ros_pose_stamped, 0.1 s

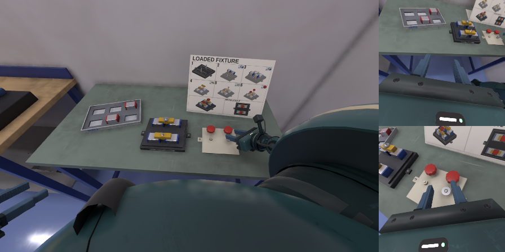R 344 -371 74, 80 9 -59, 11 -99 0, 42. L 359 278 201, 61 -56 -56, -67 -74 0, 54. Base. Head -26 50. Camera 98 -34 568, 58 -28 -76, -44 -90 0
right_pose: {position: {x: 0.3436, y: -0.3710, z: 0.0740}, orientation: {x: -0.892, y: -0.046, z: -0.450, w: 0.026}}
right_gripper: {position: 0.0424}
left_pose: {position: {x: 0.3585, y: 0.2778, z: 0.2011}, orientation: {x: 0.823, y: -0.318, z: 0.438, w: 0.171}}
left_gripper: {position: 0.0538}
base: {forward: 0.0000, left: 0.0000, turn_left: 0.000}
head: {pan: -0.457, tilt: 0.869}

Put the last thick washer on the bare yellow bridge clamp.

right_pose: {position: {x: 0.3392, y: -0.3761, z: 0.0703}, orientation: {x: -0.893, y: -0.036, z: -0.449, w: 0.020}}
left_pose: {position: {x: 0.3586, y: 0.2778, z: 0.2010}, orientation: {x: 0.823, y: -0.318, z: 0.438, w: 0.171}}
base: {forward: 0.0000, left: 0.0002, turn_left: 0.000}
head: {pan: -0.456, tilt: 0.869}
